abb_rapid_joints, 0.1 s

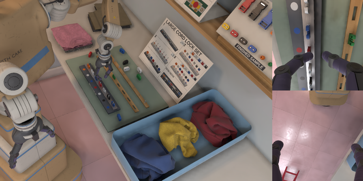R joints 121 11 -102 91 -84 29 78, 388 -130 350, 0 0 -100, 0 100 0, 126, tips 0 -74 146, 0 74 147. L joints 64 92 -107 129 -50 -25 10, 157 447 76, 3 -2 -100, 30 96 -1, 16, tips 0 16 146, 0 -16 146. Torso joints 559. Base. Camera 812 -316 1153, -33 57 -75, 77 63 14
T_ROB_R: MoveAbsJ [120.7,11.4,-102.1,91.4,-83.6,29.3,78.5], vmax, fine, tool0;
T_ROB_R: g_MoveTo 126.1;
T_ROB_R: Set_thumb [0.0,-74.4,146.1];
T_ROB_R: Set_index [0.0,73.6,146.7];
T_ROB_L: MoveAbsJ [63.6,92.4,-107.0,128.9,-50.3,-24.8,9.6], vmax, fine, tool0;
T_ROB_L: g_MoveTo 15.6;
T_ROB_L: Set_thumb [0.0,16.3,145.8];
T_ROB_L: Set_index [0.0,-15.9,146.4];
Set_torso [558.5];
Set_base [0.0,0.0,0.0];

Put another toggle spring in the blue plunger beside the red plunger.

T_ROB_R: MoveAbsJ [120.7,11.3,-102.2,91.3,-83.6,29.3,78.4], vmax, fine, tool0;
T_ROB_L: MoveAbsJ [63.2,98.1,-105.7,122.3,-49.0,-17.9,5.0], vmax, fine, tool0;
T_ROB_L: Set_thumb [0.0,16.4,145.8];
T_ROB_L: Set_index [0.0,-15.5,146.3];
Set_base [0.2,0.0,0.0];
